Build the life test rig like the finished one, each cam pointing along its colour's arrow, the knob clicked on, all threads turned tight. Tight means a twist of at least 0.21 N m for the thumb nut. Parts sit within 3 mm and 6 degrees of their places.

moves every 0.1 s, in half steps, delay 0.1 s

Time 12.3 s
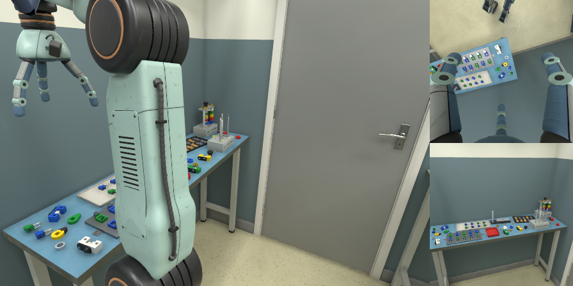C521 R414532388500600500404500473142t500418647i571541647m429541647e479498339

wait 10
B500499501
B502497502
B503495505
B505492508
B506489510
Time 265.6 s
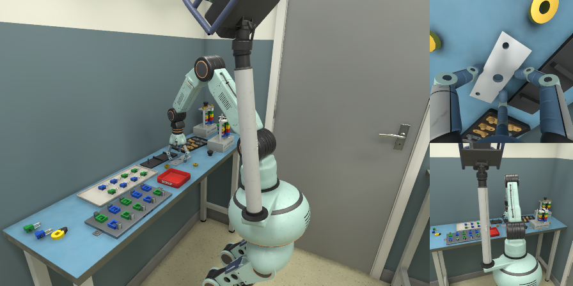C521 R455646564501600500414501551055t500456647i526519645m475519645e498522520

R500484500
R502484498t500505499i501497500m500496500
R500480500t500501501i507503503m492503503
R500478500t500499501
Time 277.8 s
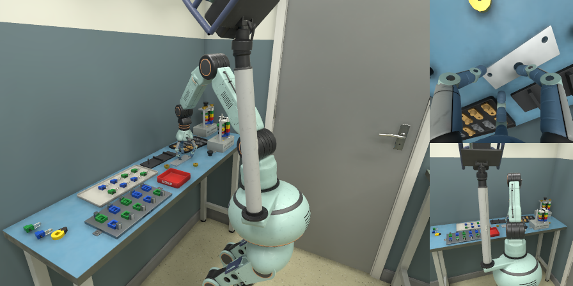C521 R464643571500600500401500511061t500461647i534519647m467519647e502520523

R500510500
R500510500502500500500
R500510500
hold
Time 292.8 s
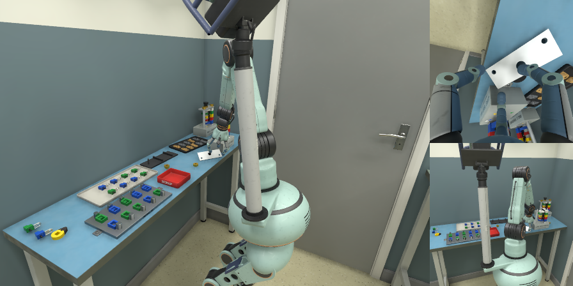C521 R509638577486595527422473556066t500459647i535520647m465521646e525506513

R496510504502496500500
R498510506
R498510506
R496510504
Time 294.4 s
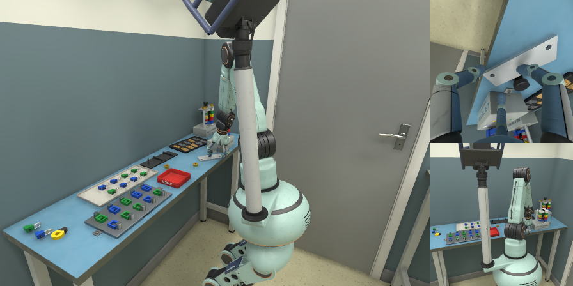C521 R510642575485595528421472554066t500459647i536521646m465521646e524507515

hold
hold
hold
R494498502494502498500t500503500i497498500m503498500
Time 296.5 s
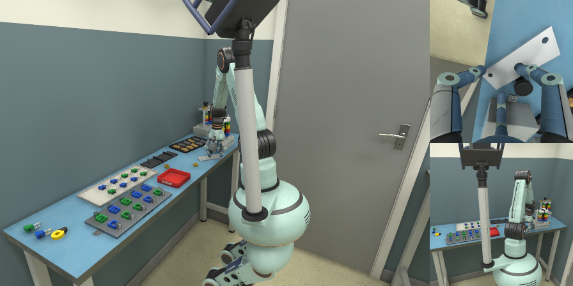C521 R508644578500600500426500567062t500461646i534520646m467519646e520514525

R498510500
R500508500
R500506500
hold
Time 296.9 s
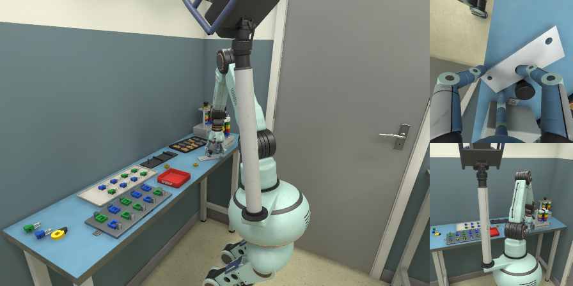C521 R508646578500600500426500567062t500461646i534520646m467519646e519515527

hold
hold
R502500498500502500500
R506500496500504500500
R507500491500506500500
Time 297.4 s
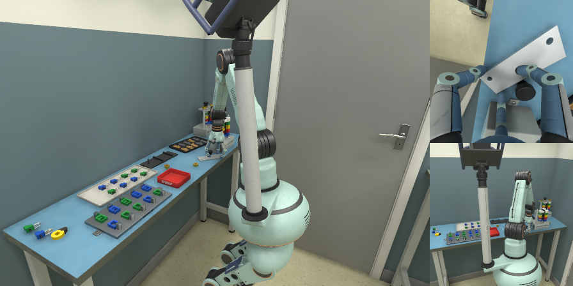C521 R508646578500600500426500568062t500461646i534520646m466520646e520514526

R507500489500508500500
R505500490500508500500
R503500490500508500500
R503500488498510500500
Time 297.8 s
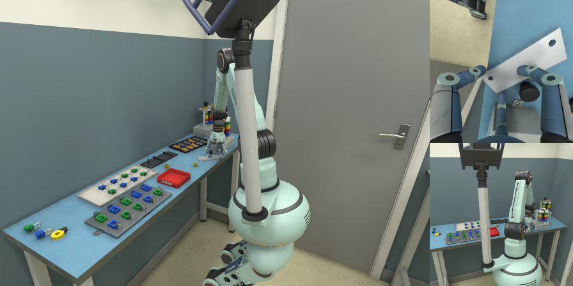C521 R509646576500600500430500572062t500461646i534520646m466520646e520514525

R503500488498510500500i500499500m499499500
R503500488500512500500i500498501m499499501
R501500488500512500500
R501500488500510500500
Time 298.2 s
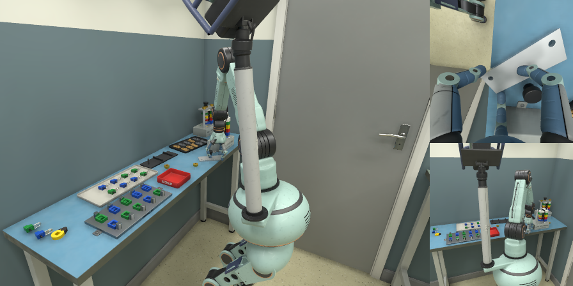C521 R510646573500600500437500577063t500461646i533520647m465520647e520513524

R503500488500510500500m501499500
R503500488500512500500
R501500488500512500500i501498499
R501500488500512500500m502499499
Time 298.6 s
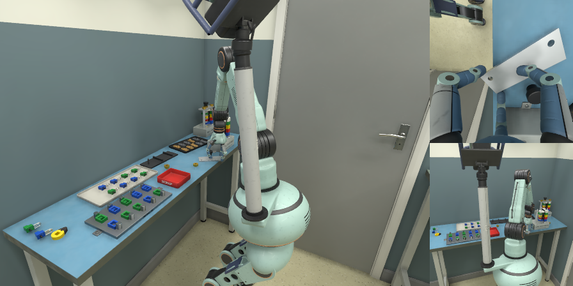C521 R510646571500600500443500582063t500461646i533520647m465520647e521512523

R501500490500512500500
R501500490500512500500i502499500
R501500488500512500500
R501500488500512500500i501500500
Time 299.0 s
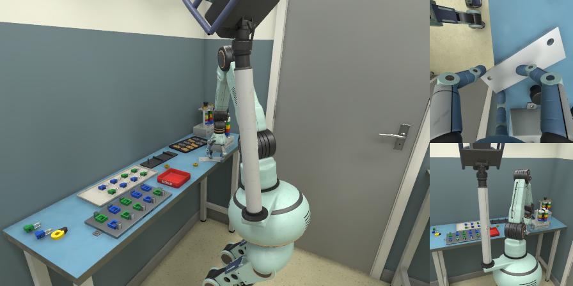C521 R511646568500600500451500587062t500461646i534518646m467519647e521511521

R501500488500512500500
R499500488500512500500i501500500
R499500488500512500500m499500500
R501500488498512500500i501501500
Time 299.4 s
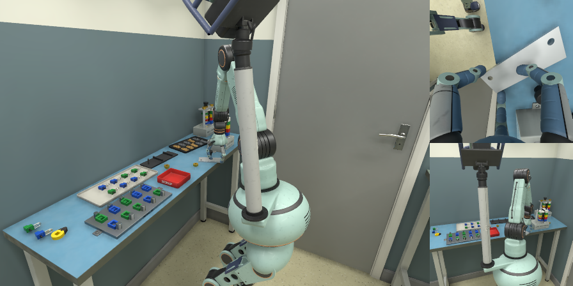C521 R511646566500600500459500591062t500461646i534519646m467519646e521510520

R501500488498512500500i500501501
R499500488500512500500
R499500488500512500500
R501500488500512500500
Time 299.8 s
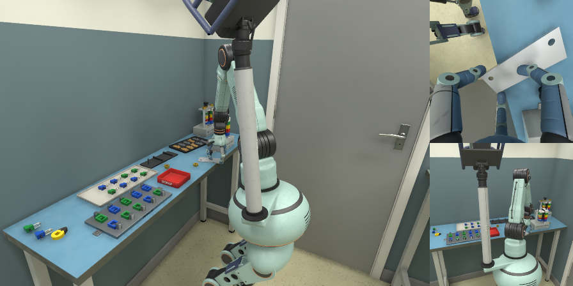C521 R511646563500600500468500595063t500461646i534520647m466520647e521510519

R501502488500512500500i500499500m501499500
R501500488500512500500
R499500488500514500500
R499500486500514500500i500498499
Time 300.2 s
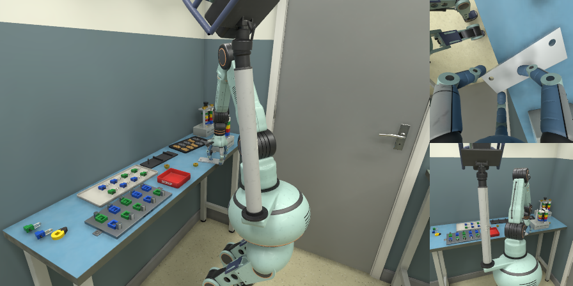C521 R511646561500600500477500597063t500461646i534521647m466520647e521509517

R501500488500512498500
R501500488500512500500
R501500488500514500500
R501500488500514500500
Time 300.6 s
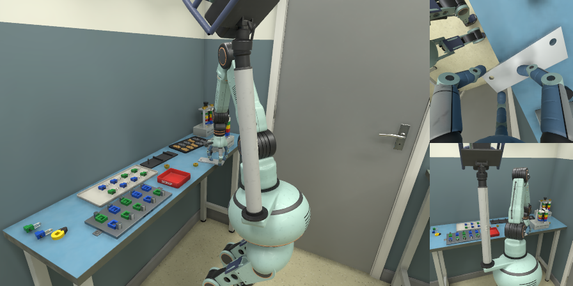C521 R511646558500600500487500599063t500461646i534520646m466520647e521508516

R501500488498514500500i499498500
R501500488498514500500m500499500
R503500490500514500500
R505502490500512500500
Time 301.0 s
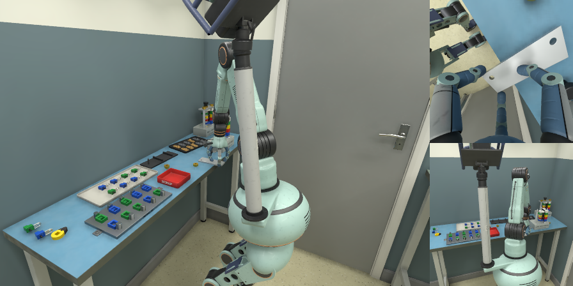C521 R511646556500600500497500600063t500461646i534519646m466520647e521508514

R507502491500510500500
R508500493500506500500
R508500493i498499500
R508500495i497499500
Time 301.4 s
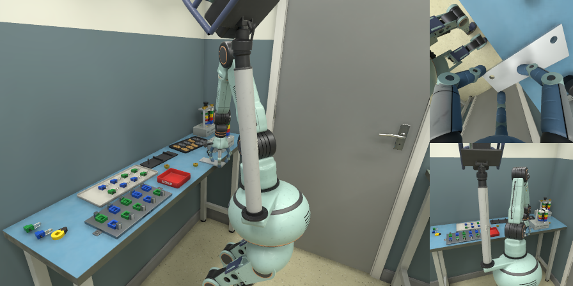C521 R513646554500600500504500600063t500461646i536519647m466519647e522507514

hold
Ri496499500
hold
hold
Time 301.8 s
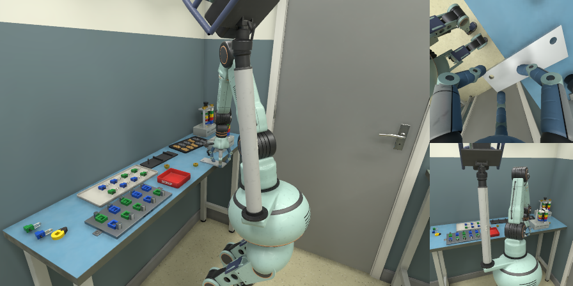C521 R513646554500600500503500600062t500461646i534519647m466519647e522507514

R502502500
R506502498i497499499
R508500495
Ri497499499
R504500498
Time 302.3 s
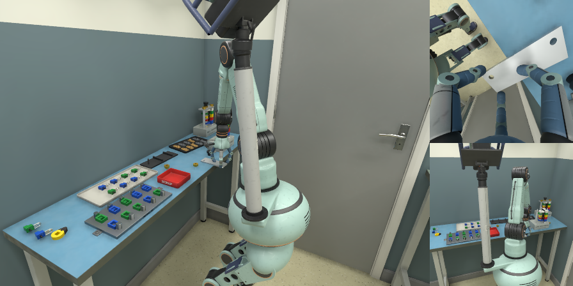C521 R514646553500600500503500600062t500461646i533519646m466519647e523507513

R502500500
R498500504i498500500
R494498506
R494492504i501501500
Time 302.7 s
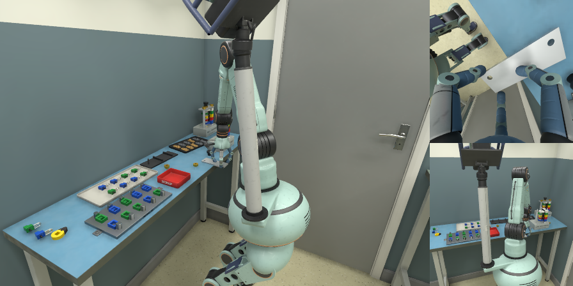C521 R514646554500600500503500600061t500461646i532519646m466519647e523507514

R496488502
R500486500
R500488500500504500500t500496500i505502500m496503500
R500492500500516500500
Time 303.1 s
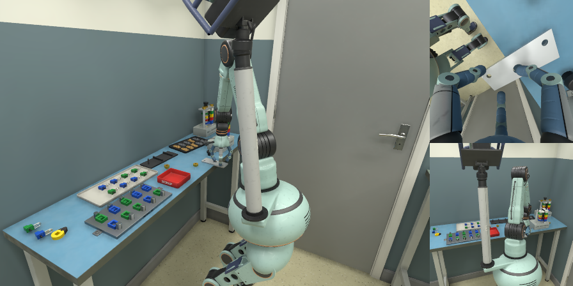C521 R514643554500600500504500600063t500460646i533520646m466519647e523506511

R500496498500530500500t500496500
R500498498500536500500
R500498498500536500500
R500498498500536500500
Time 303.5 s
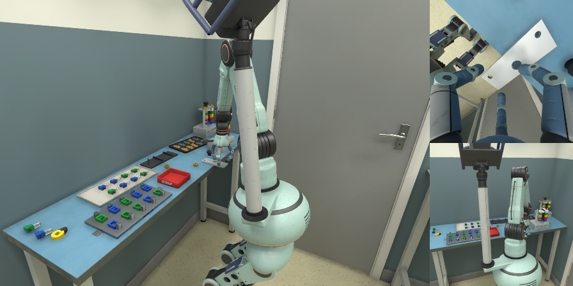C521 R514643554500600500528500596070t500457646i537521646m462522647e524506510

R500498498500538500500
R500498498500538500500
R502498498500536500500
R502500498500536500500
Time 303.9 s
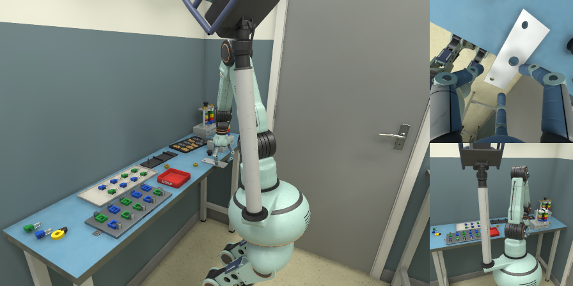C521 R514642553500600500554500584071t500457646i537521646m462522647e524505510

R500500498500536500500
R500498500500536500500
R500498500500538500500
R500498498500538500500
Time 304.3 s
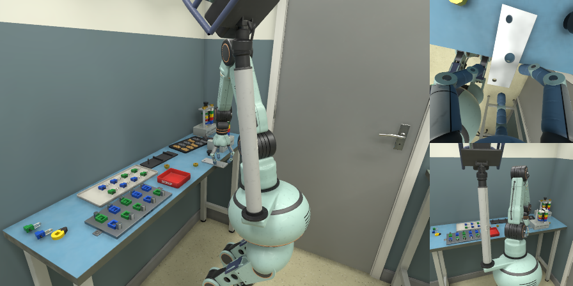C521 R514642553500600500575500566071t500457646i537521646m462522647e524505509

R500498498500534500500
R500498498500520500500
R500500500
hold
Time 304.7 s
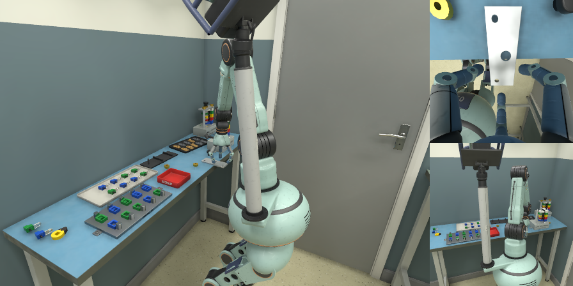C521 R514642553500600500585500553071t500457646i537521646m462522647e524505509

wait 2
R502502500
R504506500500500498500
R506508500498502498500
R504510500
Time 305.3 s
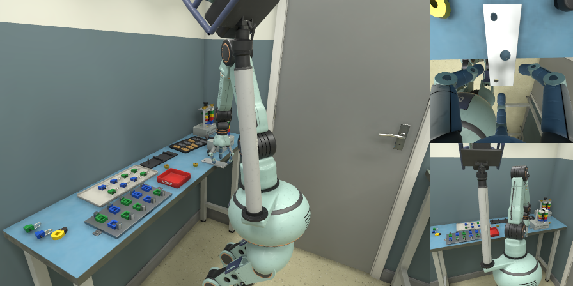C521 R515643553501600499585500553071t500457646i537521646m462522647e524505510

R502512500
R500512500
R500510500
R500512500
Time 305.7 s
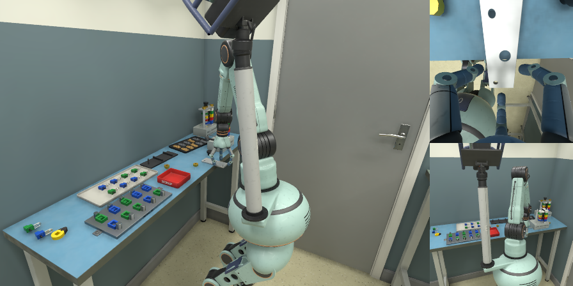C521 R515645553501600499585500552071t500457646i537521646m462522647e523507512

R500512500
R500510500
R500508500
R500506500
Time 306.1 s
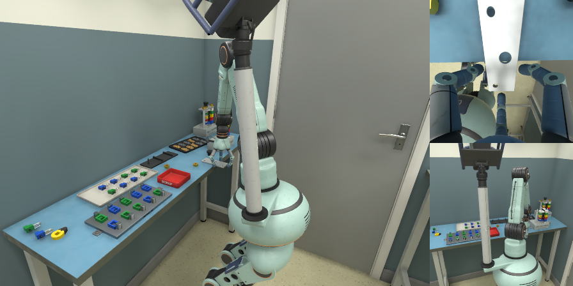C521 R515647553501600499585500552071t500457646i537521646m462522647e522508515

hold
hold
R500502500
Rt500506500i495497500m505497500
R500502500t500501500i498499500m502499500
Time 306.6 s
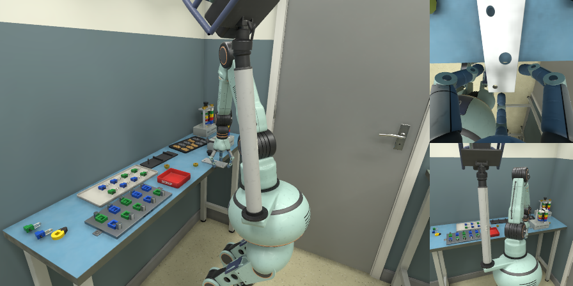C521 R515648553501600499585500552070t500457646i537521646m462522647e522508515

Rt500507499i491495499m509495498
Rt500505500i496498500m504497500
Rm504498500
Rt500499501i502501501m503498501
